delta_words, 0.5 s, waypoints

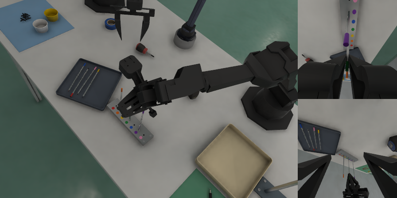R 10 546 603, 3 84 -54, 100 0 6, 66. L 24 572 349, -31 87 38, -76 1 -65, 4. Camera 713, 11 84 53, 99 -14 0

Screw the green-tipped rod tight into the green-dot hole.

R right 0 tipaway 0 L right 1 tipaway 1 cw 20 close 4
